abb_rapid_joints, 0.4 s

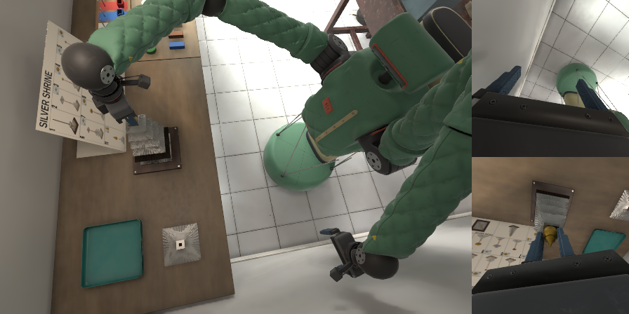R joints 113 27 -91 70 -74 106 -145, 899 -145 298, 0 0 -100, -18 98 0, 27. L joints 167 -11 140 137 26 43 123, 440 455 130, 0 0 -100, 0 -100 0, 110. Torso joints 379. Base. Camera 772 230 880, -19 -25 -95, -92 38 9
T_ROB_R: MoveAbsJ [113.5,27.3,-91.1,70.3,-73.6,105.7,-145.3], vmax, fine, tool0;
T_ROB_R: g_MoveTo 27.0;
T_ROB_L: MoveAbsJ [167.1,-11.5,140.4,136.8,25.7,42.8,122.8], vmax, fine, tool0;
T_ROB_L: g_MoveTo 110.0;
Set_torso [379.2];
Set_base [0.0,0.0,0.0];

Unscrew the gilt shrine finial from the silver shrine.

T_ROB_R: MoveAbsJ [113.0,27.3,-90.2,70.3,-74.2,106.2,-154.1], vmax, fine, tool0;
T_ROB_R: g_MoveTo 37.0;
